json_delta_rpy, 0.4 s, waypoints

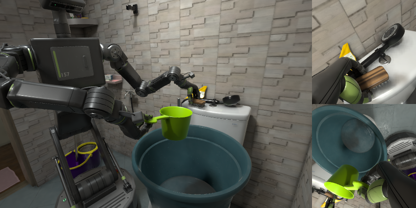R 513 104 905, -27 96 -10, -4 -11 -99, 4, tips 15 35 125, 21 53 126, 4 54 125, -13 48 122, -28 50 109. L 363 569 829, 22 9 -97, 5 -100 -9, 43, tips 15 -18 124, 21 -76 126, 4 -76 125, -12 -76 122, -27 -78 109. Camera 939 -212 1153, -73 60 -33, 65 76 -5

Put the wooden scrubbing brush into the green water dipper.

{"right": {"position": {"x": -0.1, "y": 0.0, "z": 0.2}, "rotation": {"roll": 0.2, "pitch": 0.0, "yaw": 0.0}, "grip": 0.00, "thumb": {"thumb_x": 5.0, "thumb_y": 33.0, "thumb_z": -16.0}, "index": {"index_x": -2.2, "index_y": -26.7, "index_z": -13.9}, "middle": {"middle_x": 0.0, "middle_y": -3.0, "middle_z": -1.0}, "ring": {"ring_x": 0.9, "ring_y": -1.6, "ring_z": -0.6}, "little": {"little_x": 0.1, "little_y": 0.0, "little_z": 0.0}}, "left": {"position": {"x": 0.0, "y": -0.1, "z": 0.0}, "grip": 0.26, "thumb": {"thumb_x": 1.0, "thumb_y": -6.7, "thumb_z": -0.8}, "index": {"index_x": 0.0, "index_y": 6.7, "index_z": -0.8}, "middle": {"middle_x": 0.0, "middle_y": 3.8, "middle_z": 0.1}, "ring": {"ring_x": 0.0, "ring_y": 9.4, "ring_z": 0.0}, "little": {"little_x": 0.0, "little_y": 8.4, "little_z": 0.0}}}
